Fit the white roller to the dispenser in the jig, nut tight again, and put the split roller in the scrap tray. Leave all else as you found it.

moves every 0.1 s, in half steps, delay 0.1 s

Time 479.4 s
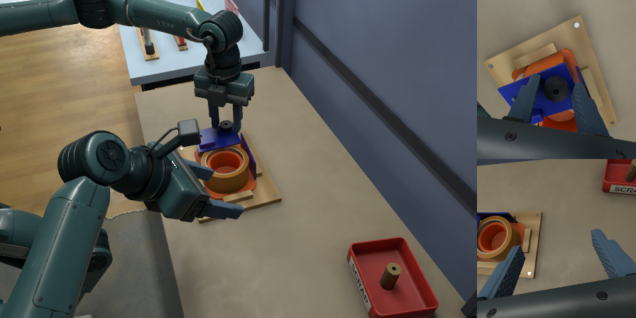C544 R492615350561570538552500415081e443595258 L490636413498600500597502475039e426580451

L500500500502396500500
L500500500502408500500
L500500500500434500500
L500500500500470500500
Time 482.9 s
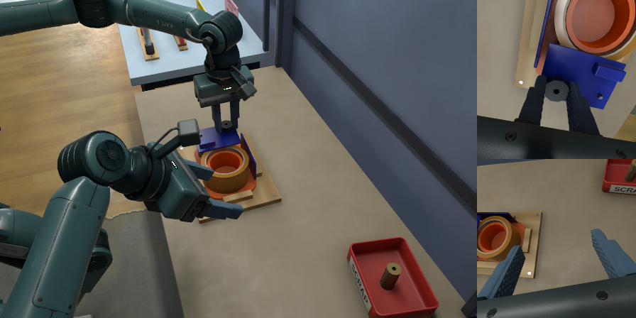C544 R491615350561570538552500415081e443595258 L490637413499600501402499478025e426579450

L500502500498610501500
L500502500500612502500
L500502500500612502500
L500502500500610502500
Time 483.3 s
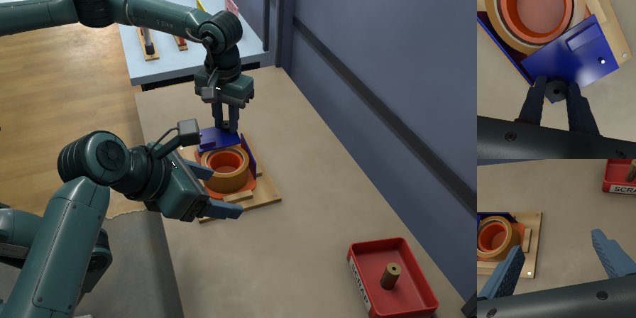C544 R491615350561570538552500415081e443595258 L490637413499600501419499558025e426579451

L500502500500610502500
L500502500500610502500
L500502500500604502500
L498502500500594500500
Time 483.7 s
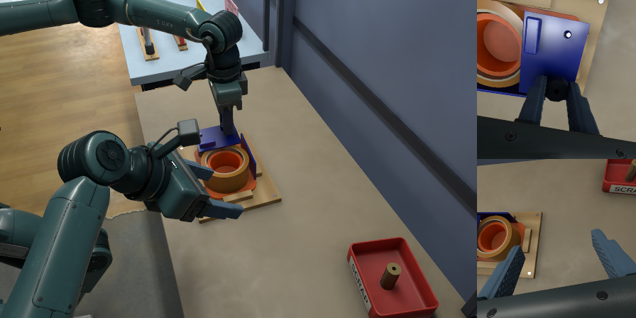C544 R491615350561570538552500415081e443595258 L490637413499600500488500599025e426579451

L498502500502566500514
L500502500501530502500
hold
hold
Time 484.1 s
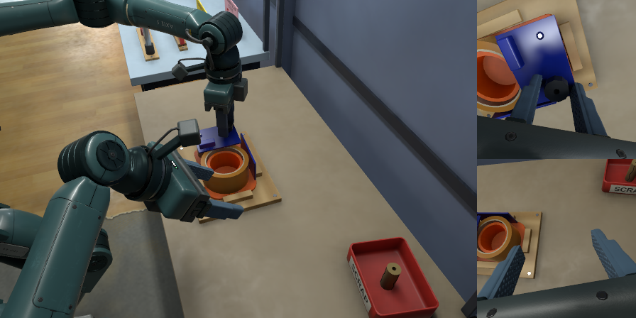C544 R492615350561570538552500415081e443595258 L490637413499600501527500596039e426579451

L500498500500482500500
L500498500500448500500
L500500500500418500500
L500500500500400498500
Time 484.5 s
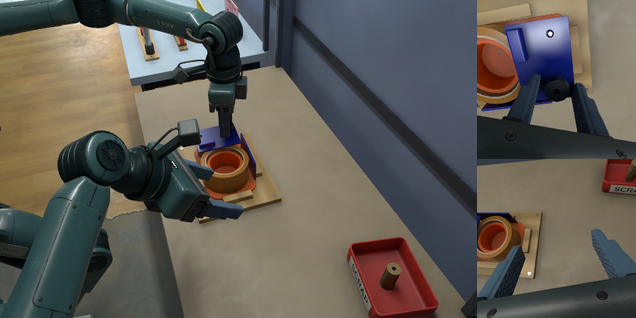C544 R492615350561570538552500415081e443595258 L490637413498600500492500600039e426579450

L500500500502392499500
L500500500502390500500
L500500500500390500500
L500500500500390500500
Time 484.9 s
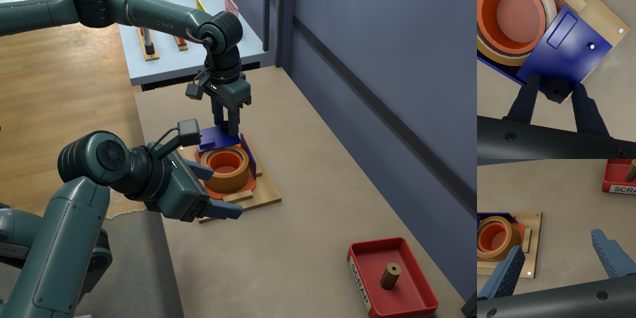C544 R492615350561570538552500415081e443595258 L490637413498600501421498562039e426579451

L500500500500390500500
L500500498500390498500
L500500500502390499500
L500500500502390500500
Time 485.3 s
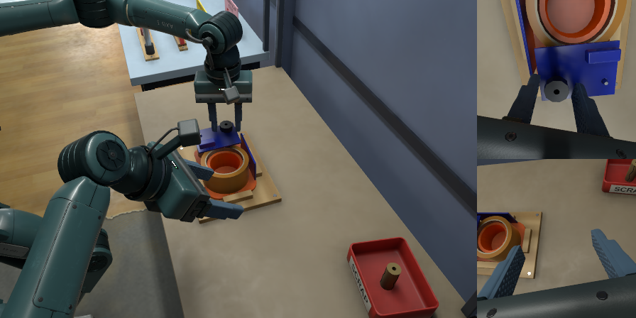C544 R492615350561570538552500415081e443595258 L490637413499600501400499493039e426579451

L500500500500390500500
L500500498500390500500
L500500500500388500500
L500500500500390498500
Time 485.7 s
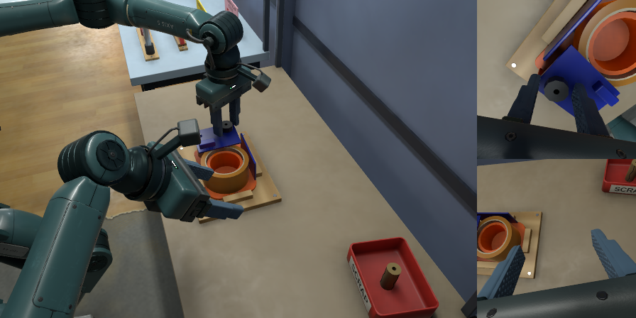C544 R492615350561570538552500415081e443595258 L490637413498600500447499415039e426579450

L500500500502390499500
L500500500502390500500
L500500500500390500500
L500500500500390500500
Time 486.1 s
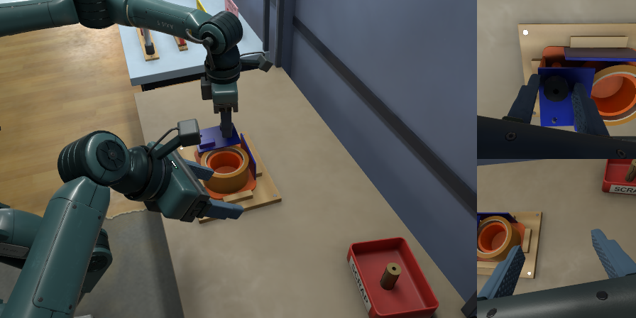C544 R492615350561570538552500415081e443595258 L490637413498600501517501401039e426579450

L500502500502390500500
L500502498502390500500
L500500498500390498500
L500498500500390498500
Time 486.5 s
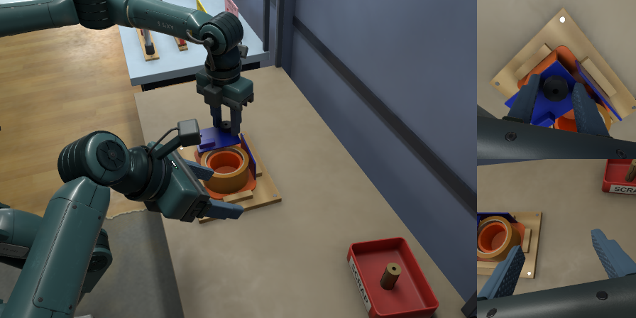C544 R492615350561570538552500415081e443595258 L490637413498600501585502447039e426580450

L500500502500388500500
L500500500502390500500
L500500500502396500500
L500500500500406500500
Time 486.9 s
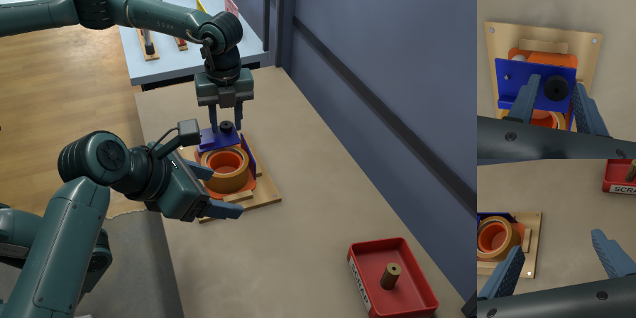C544 R492615350561570538552500415081e443595258 L490637413499600501594501535039e426580450

L500500500500432500500
L500500500500470500500
hold
hold
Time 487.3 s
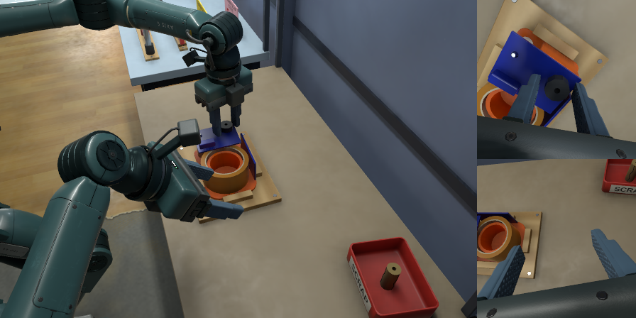C544 R492615350561570538552500415081e443595258 L490637413499600501578501562039e426580450

L500500500500500500461
hold
hold
hold
hold
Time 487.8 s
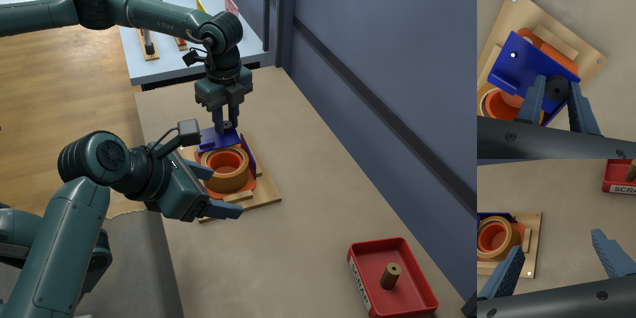C544 R492615350561570538552500415081e443595258 L490637413499600501578501562027e426580450

hold
L500500500500506500500
L500500500500534500500
L500500500500564500500
